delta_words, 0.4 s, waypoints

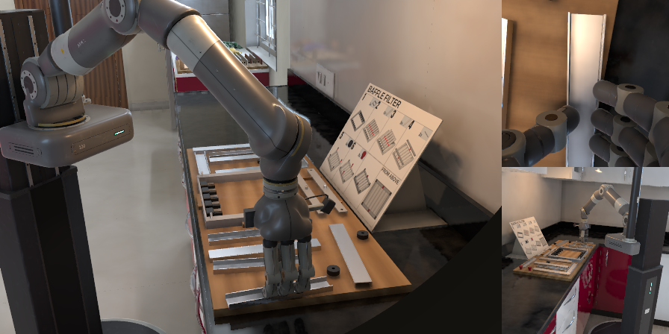R 40 533 808, 0 100 0, 25 0 -97, 10, tips 0 -18 177, 30 16 179, 0 16 179, -30 16 179. Base. Camera 586, -1 36 93, 100 3 0

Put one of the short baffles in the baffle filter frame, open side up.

R up 2 close 10t500511495i500495498m500494498r500495498
